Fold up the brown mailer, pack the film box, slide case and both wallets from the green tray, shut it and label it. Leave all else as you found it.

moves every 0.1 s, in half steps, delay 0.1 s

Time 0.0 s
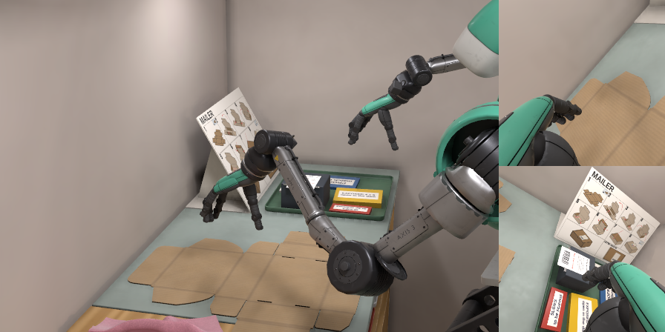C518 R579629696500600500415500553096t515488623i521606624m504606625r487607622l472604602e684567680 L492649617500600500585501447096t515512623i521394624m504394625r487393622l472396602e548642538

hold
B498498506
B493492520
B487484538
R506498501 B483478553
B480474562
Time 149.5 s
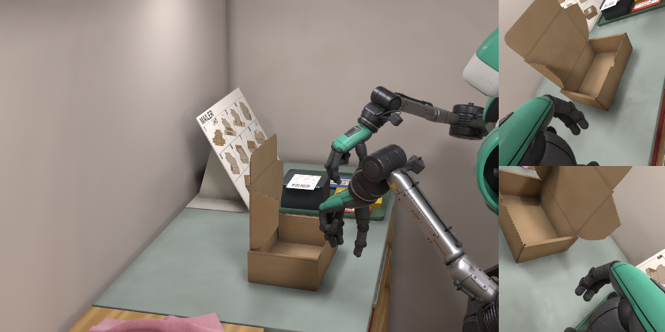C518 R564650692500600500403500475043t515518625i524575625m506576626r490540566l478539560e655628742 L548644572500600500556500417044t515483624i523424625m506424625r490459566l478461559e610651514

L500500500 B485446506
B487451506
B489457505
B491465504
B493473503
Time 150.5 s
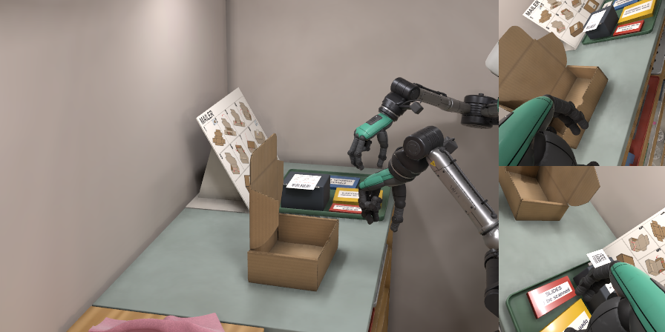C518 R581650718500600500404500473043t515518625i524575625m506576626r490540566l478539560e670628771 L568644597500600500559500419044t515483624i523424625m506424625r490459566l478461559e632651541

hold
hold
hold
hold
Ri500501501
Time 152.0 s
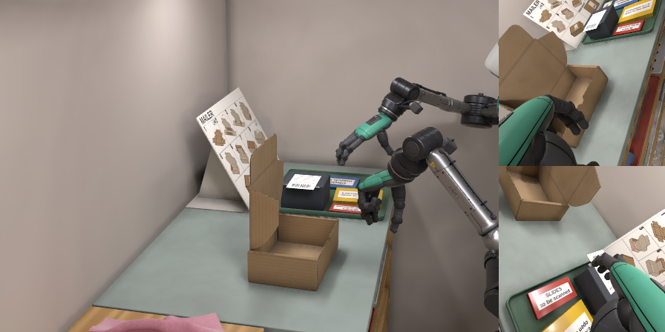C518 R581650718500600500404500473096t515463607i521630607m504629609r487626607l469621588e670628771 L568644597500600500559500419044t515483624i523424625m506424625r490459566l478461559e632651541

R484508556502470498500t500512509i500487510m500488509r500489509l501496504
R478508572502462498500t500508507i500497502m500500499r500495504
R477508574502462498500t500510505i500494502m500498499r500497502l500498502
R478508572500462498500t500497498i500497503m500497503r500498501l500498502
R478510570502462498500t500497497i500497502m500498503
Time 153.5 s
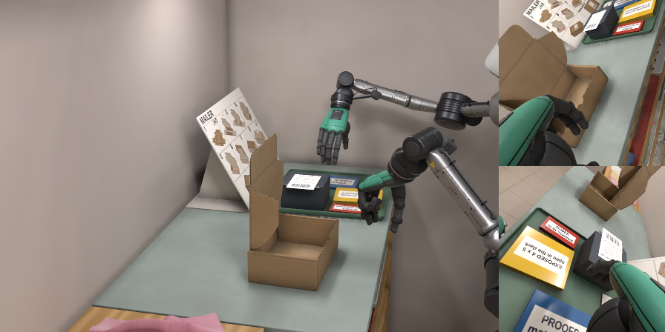C518 R565660767502600505465506407096t515478618i521616618m504616620r487617616l472614595e645625761 L568644597500600500559500419044t515483624i523424625m506424625r490459566l478461559e632651541

R497560518
R499522506502498500500
hold
R500498500
hold
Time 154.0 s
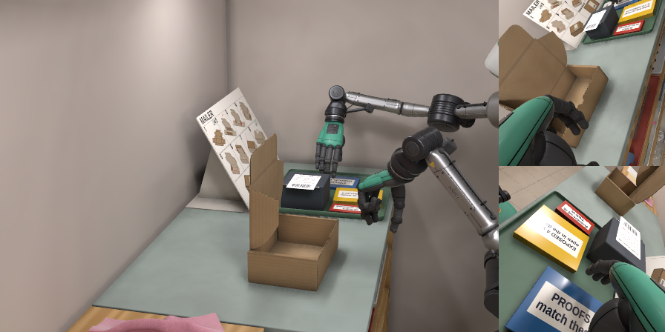C518 R565670771502600507470507405096t515478617i521616618m504616620r487617616l472614595e643626759 L568644597500600500559500419044t515483624i523424625m506424625r490459566l478461559e631651541

hold
Rt494499500
Rt495506504
Rt497512506
Rt499508504
Rt500503501
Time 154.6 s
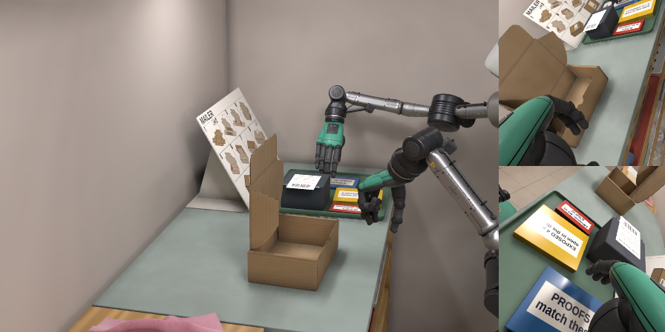C518 R565670771502600507470507405096t510483621i521616618m504616620r487617616l472614595e643626759 L568644597500600500559500419044t515483624i523424625m506424625r490459566l478461559e632651541

hold
hold
hold
hold
R500522500500498500500
R500544500500496500500
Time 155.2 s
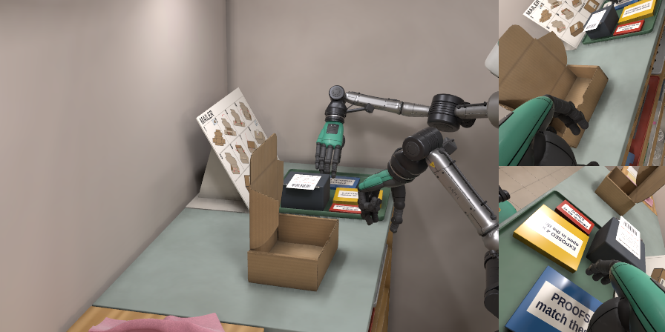C518 R564670771502600507470507405096t510486622i521616618m504616620r487617616l472614595e643626759 L568644597500600500559500419044t515483624i523424625m506424625r490459566l478461559e632651541

R500544498
R498526500
R498516500
R500514500
R502514500
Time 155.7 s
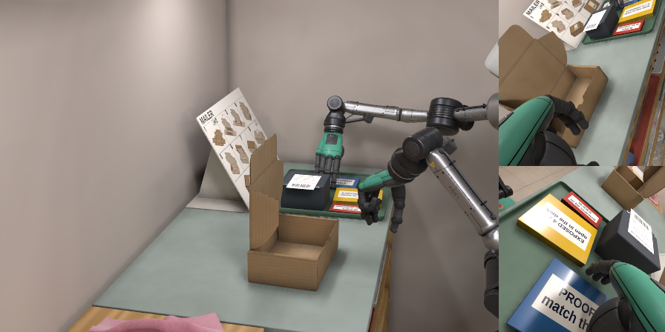C518 R564679771502600507472507404096t510486622i521616618m504616620r487617616l472614595e641628758 L568644597500600500559500419044t515483624i523424625m506424625r490459566l478461559e632651541

R502514500
R500510500
hold
hold
hold
Rt500501501
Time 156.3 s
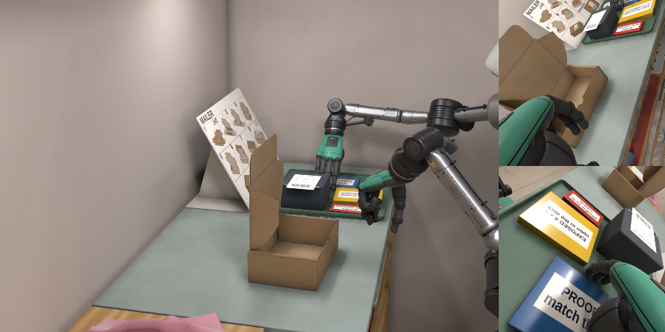C518 R564680770501600506472506404096t510486622i521616618m504616619r487617616l472614595e641629757 L568644597500600500559500419044t515483624i523424625m506424625r490459566l478461559e632651541

Rt502511502
Rt503518504
Rt504526504
Rt502520504
Rt502520503
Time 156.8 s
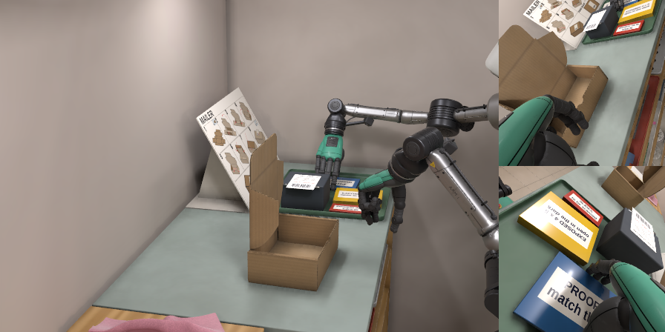C518 R564680771501600506472506404096t513501625i521618618m504617619r487617616l472614595e641629757 L568644597500600500559500419044t515483624i523424625m506424625r490459566l478461559e632651541

R500506498t501517502i500497501
Rt500514501i500497501
Rm500497501
hold
hold
R502500502
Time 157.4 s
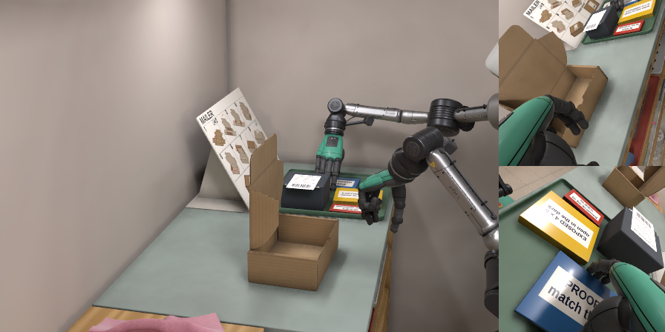C518 R564680771501600507471507404096t513502626i521618617m504618618r487618615l472614595e641629757 L568644597500600500559500419044t515483624i523424625m506424625r490459566l478461559e632651541

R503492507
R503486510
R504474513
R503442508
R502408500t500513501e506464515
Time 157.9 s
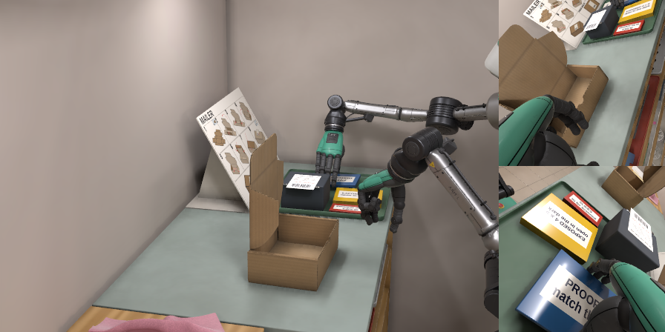C518 R565677773502600507472507404096t513503626i521619616m504619618r487618615l472614595e641628758 L568644597500600500559500419044t515483624i523424625m506424625r490459566l478461559e631651541

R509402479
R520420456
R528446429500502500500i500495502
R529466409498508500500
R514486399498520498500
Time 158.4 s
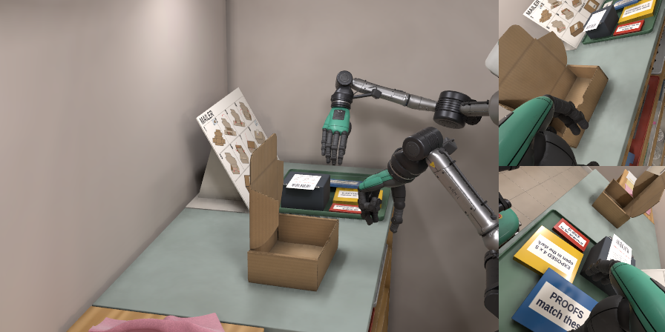C518 R569657763501600508471508405085t513515627i521615618m504615620r487617616l472614595e648625763 L568644597500600500559500419044t515483624i523424625m506424625r490459566l478461559e632651541

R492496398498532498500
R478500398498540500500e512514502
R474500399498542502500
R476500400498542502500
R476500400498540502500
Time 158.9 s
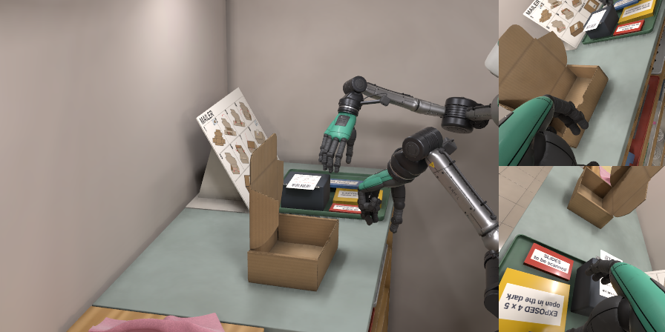C518 R566656737504600507444508418083t513517627i521614618m504615620r487617616l472614595e654629765 L568644597500600500559500419044t515483624i523424625m506424625r490459566l478461559e632651541

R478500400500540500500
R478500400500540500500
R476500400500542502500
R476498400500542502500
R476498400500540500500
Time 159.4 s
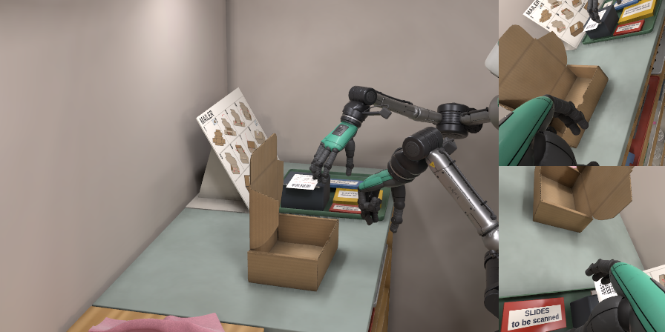C518 R560656709506600504416508446083t513516627i521614618m504615620r487617616l472614595e646633759 L568644597500600500559500419044t515483624i523424625m506424625r490459566l478461559e631651541

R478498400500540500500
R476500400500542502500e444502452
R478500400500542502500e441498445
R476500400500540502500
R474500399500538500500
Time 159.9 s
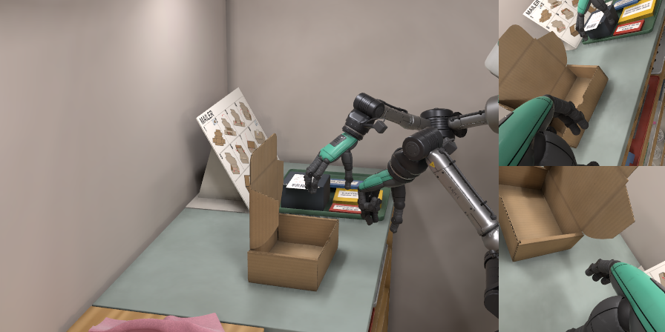C518 R555656686507600502403508475083t513516627i521614618m504615620r487617616l472614595e634634749 L568644597500600500559500419044t515483624i523424625m506424625r490459566l478461559e631651541

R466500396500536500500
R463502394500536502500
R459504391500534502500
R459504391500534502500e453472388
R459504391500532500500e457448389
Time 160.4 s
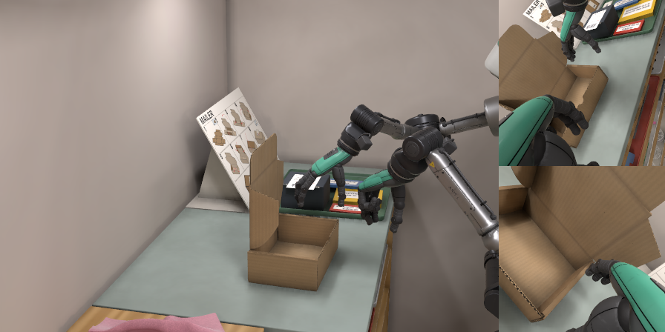C518 R546657659508600499401508507083t513516627i521614618m504615620r487617616l472614595e619632725 L568644597500600500559500419044t515483624i523424625m506424625r490459566l478461559e631651541

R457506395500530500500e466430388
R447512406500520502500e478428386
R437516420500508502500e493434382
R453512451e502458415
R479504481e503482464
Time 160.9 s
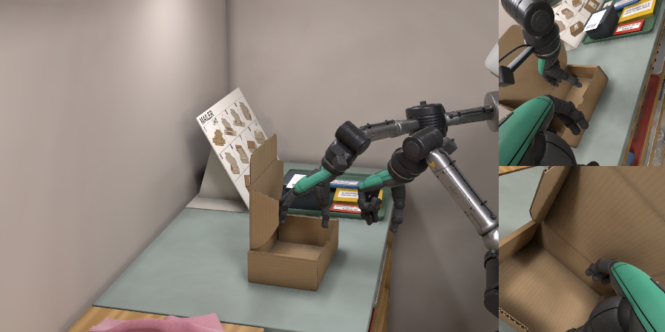C518 R532660634508600499403508524083t513516627i521614618m504615620r487617616l472614595e612614690 L568644597500600500559500419044t515483624i523424625m506424625r490459566l478461559e631651541

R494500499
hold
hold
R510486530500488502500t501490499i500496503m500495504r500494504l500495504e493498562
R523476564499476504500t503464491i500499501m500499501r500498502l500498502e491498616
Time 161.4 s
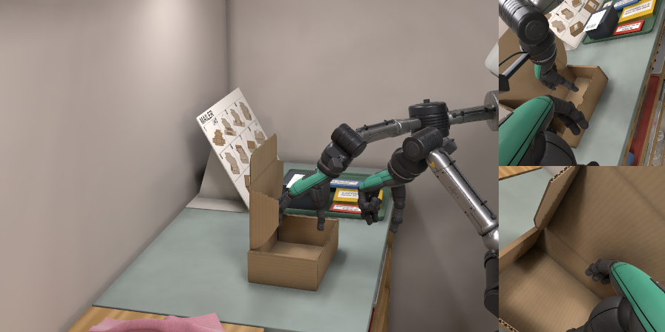C518 R531660634507600498403508523083t513516627i521614618m504615620r487617616l472614596e613614690 L568644597500600500559500419044t515483624i523424625m506424625r490459566l478461559e632651541

R532478598499468504500i500500501
R539490609497462504500t501477493r500501499
R540500613500460502500
R540502613500460502500e549514638
R541500611500458502500
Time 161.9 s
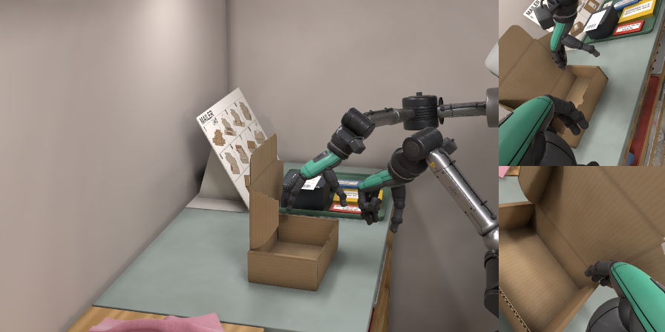C518 R540657659503600500400503493096t515481619i521614620m504614621r487614617l472611598e615617724 L568644597500600500559500419044t515483624i523424625m506424625r490459566l478461559e632651541

R540498613500458502500
R538498615500460502500
R534500616500460502500
R526500617500460502500
R521500618499462504500e572500565
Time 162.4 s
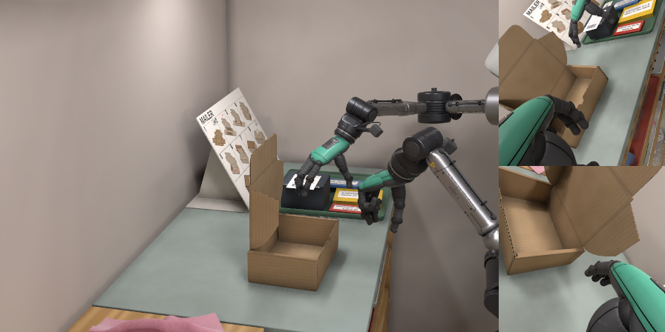C518 R549657687500600501409500459096t515480619i521614620m504614621r487614617l472611598e632620751 L568644597500600500559500419044t515483624i523424625m506424625r490459566l478461559e632651541

R519498620499462504500e567498554
R519500620500464502500e559500543
R519500618498464502500e550504531
R519500618499462504500e541504524
R517498618499462504500e532502517
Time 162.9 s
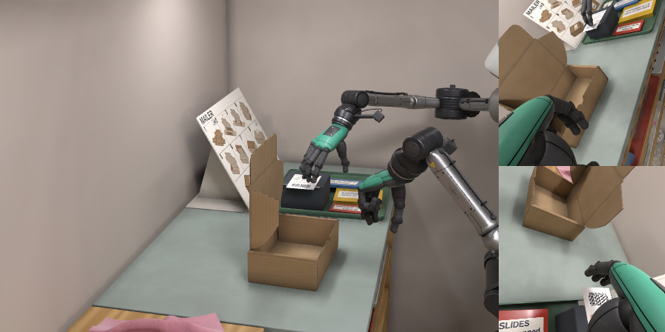C518 R553657717496600499427497432096t515480619i521614620m504614621r487614617l472611598e648620764 L568644597500600500559500419044t515483624i523424625m506424625r490459566l478461559e631651541

R518500616499462504500e519500509
R518500616500464502500
R520502616501464504500
R519512610501464504500
R518528602502466502500
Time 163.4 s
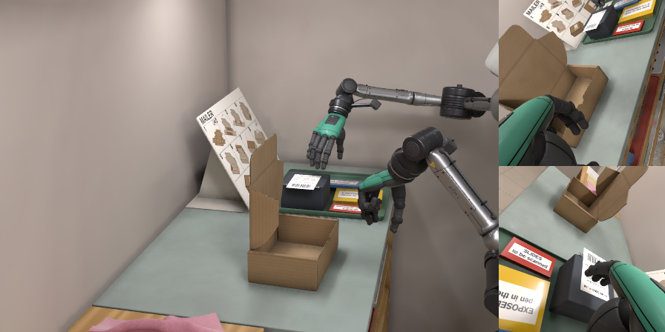C518 R558657747492600497453494412096t515480619i521614620m504614621r487614617l472611598e652620767 L568644597500600500559500419044t515483624i523424625m506424625r490459566l478461559e632651541

R516554587502470502500
R514574571502476502500
R510556542502486500500
R504524515
hold
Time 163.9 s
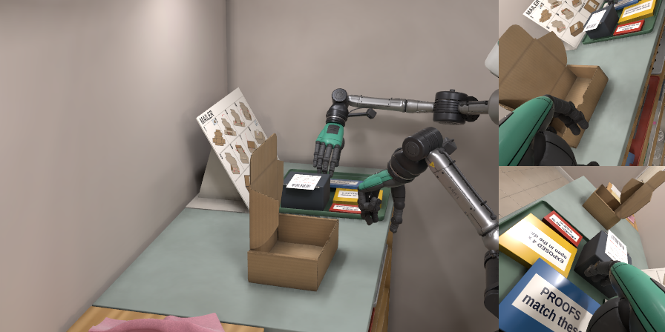C518 R561669764491599495471493404096t515480619i521614620m504614621r487614617l472611598e647623763 L568644597500600500559500419044t515483624i523424625m506424625r490459566l478461559e632651541

hold
R500520500498500500500
R498540500
R498542500
R498530500500500502500
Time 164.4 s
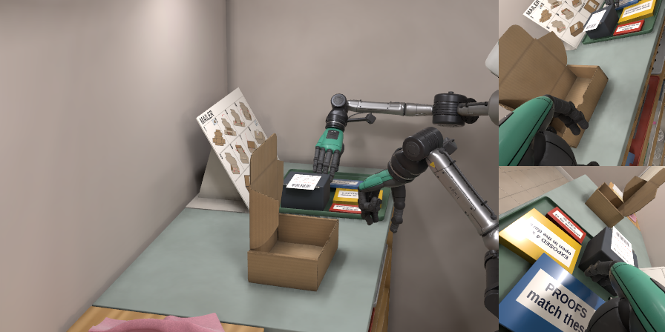C518 R561675764491599494471492405096t515480619i521614620m504614621r487614617l472611598e646625762 L568644597500600500559500419044t515483624i523424625m506424625r490459566l478461559e632651541

R500522500500500502500
R502520500
R500512500
R500504500
hold
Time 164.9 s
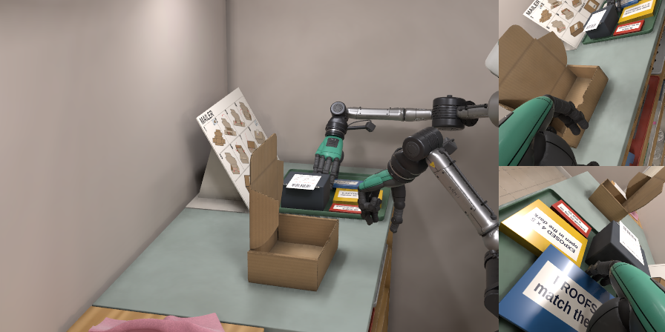C518 R561680764491599494471492405096t515480619i521614620m504614621r487614617l472611598e645627761 L568644597500600500559500419044t515483624i523424625m506424625r490459566l478461559e632651541

hold
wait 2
Rt501509504
Rt501508504
hold
Rt501511504
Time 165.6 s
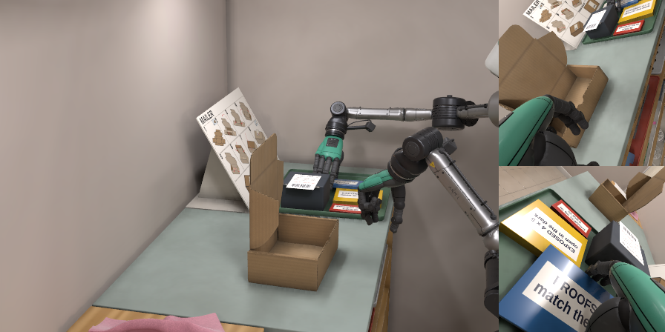C518 R561679764491599494471492405096t515486622i521614620m504614621r487614617l472611598e645627761 L568644597500600500559500419044t515483624i523424625m506424625r490459566l478461559e632651541

hold
Rt501511503
Rt501512503
Rt501512503
hold
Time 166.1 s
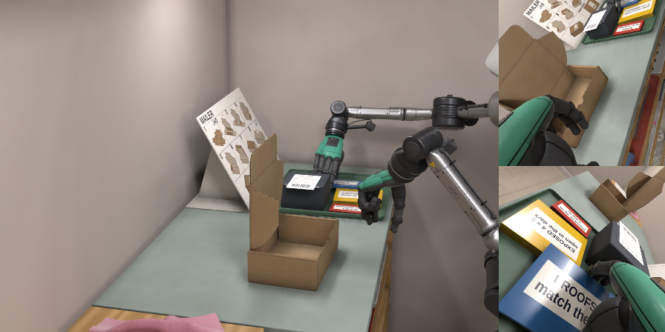C518 R561679764491599495471492405096t516493625i521614620m504614621r487614617l472611598e645627761 L568644597500600500559500419044t515483624i523424625m506424625r490459566l478461559e632651541

Ri500499500
hold
Rt500498499i500499500
hold
hold
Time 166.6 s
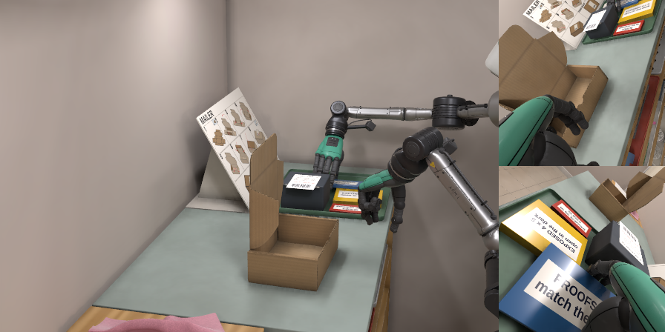C518 R561679764491599495471492404096t516493625i521614619m504614621r487614617l472611598e645627761 L568644597500600500559500419044t515483624i523424625m506424625r490459566l478461559e632651541

hold
Rt501500500
hold
Rt501499499
hold
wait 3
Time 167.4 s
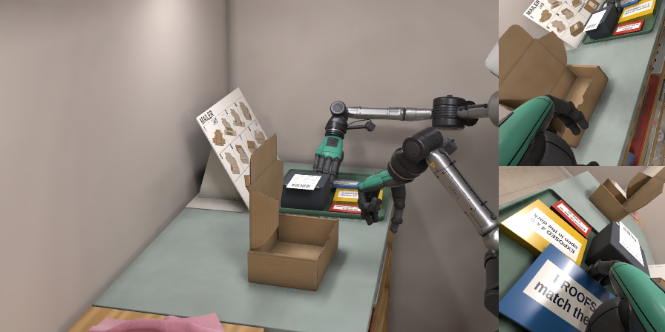C518 R561679764491599495471492404096t516491623i521613620m504614621r487614617l472611598e645627761 L568644597500600500559500419044t515483624i523424625m506424625r490459566l478461559e632651541

R500500500t500499499
hold
hold
Rt502508502
hold
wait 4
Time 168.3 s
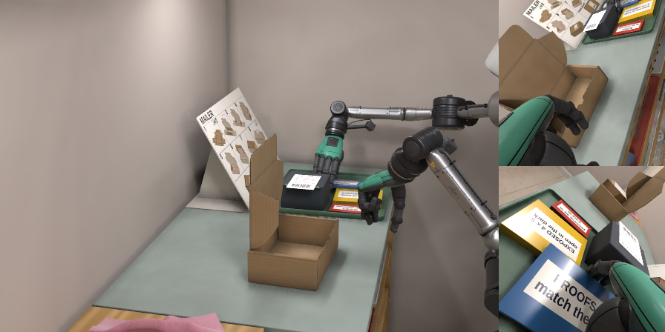C518 R561679764491599495471492404096t516494623i521614619m504614621r487614617l472611598e645627761 L568644597500600500559500419044t515483624i523424625m506424625r490459566l478461559e632651541

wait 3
R500504498496500501500
R500504500494500501500
R500506500
hold
hold
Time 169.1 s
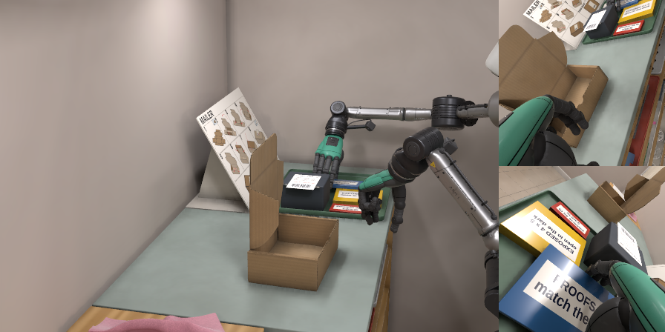C518 R561679764491599493472491405096t517494623i521614619m504614621r487614617l472611598e644627760 L568644597500600500559500419044t515483624i523424625m506424625r490459566l478461559e632651541

R500502498
R500494498
R500486498e503490507
R500478500498500502500
R500470500t500502501
R500466500i500498501
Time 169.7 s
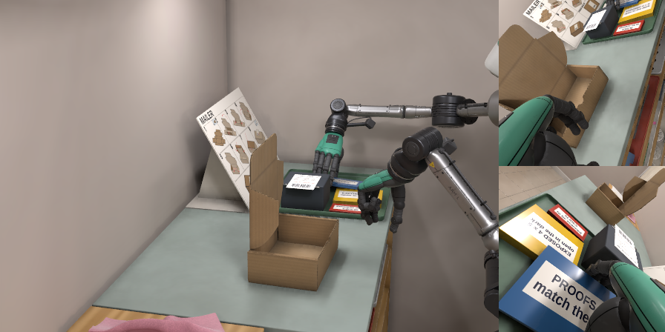C518 R561676764490599492472490405096t517496624i521614619m504614620r487614617l472611598e645625761 L568644597500600500559500419044t515483624i523424625m506424625r490459566l478461559e632651541

R500476500
hold
Rt499502500
hold
R500500500
R500514500
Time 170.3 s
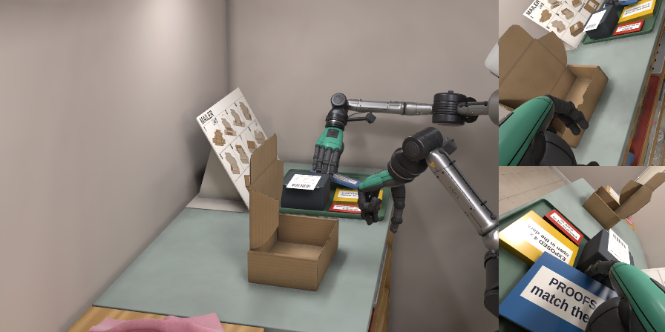C518 R561672764490599492472489405096t517496624i521614620m504614620r487614617l472611598e645624762 L568644597500600500559500419044t515483624i523424625m506424625r490459566l478461559e632651541

R502528500
R502530500
R500522500
R500514500
R500512500t500502500
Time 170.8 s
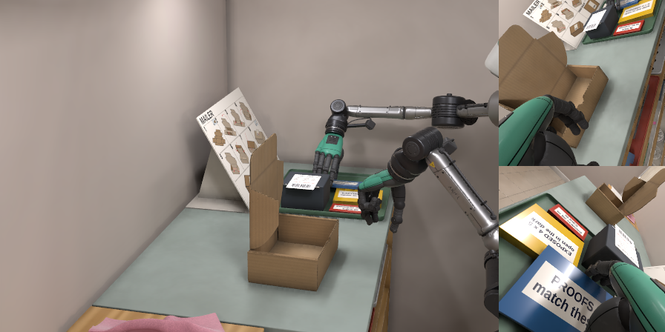C518 R561678764490599492472489405096t516496624i521613620m504614621r487614617l472611598e645626761 L568644597500600500559500419044t515483624i523424625m506424625r490459566l478461559e632651541

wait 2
Rt500503501
hold
Rt499493499i500500501
Rt498492499i500501500
Rt498492498i500499500
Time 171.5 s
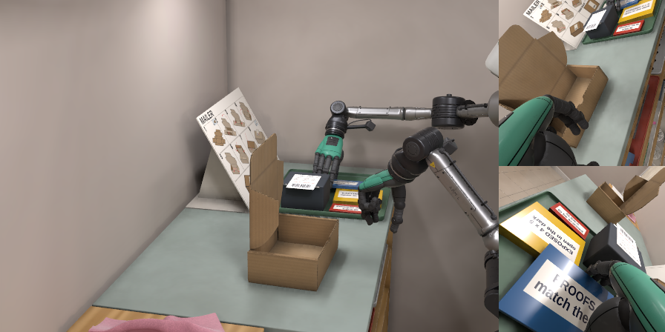C518 R561679764490599492472490405096t516491624i521615620m504614621r487614617l472611598e645626761 L568644597500600500559500419044t515483624i523424625m506424625r490459566l478461559e632651541

R502502500t498492497i500499500
Rt498496498
Rt499498499
hold
Rt501501501
Rt501502501
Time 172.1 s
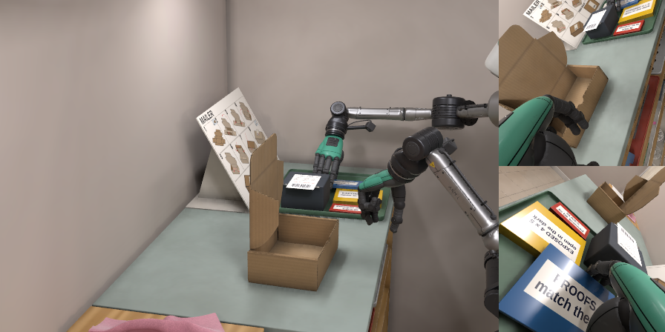C518 R561679764490599492472489405096t514485621i521614619m504614621r487614617l472611598e645627761 L568644597500600500559500419044t515483624i523424625m506424625r490459566l478461559e632651541

hold
Rt501503501
Rt501503501
Rt501503501
R502500500t500503501
R513498496498498500500
R523496493496496501500
R519496495
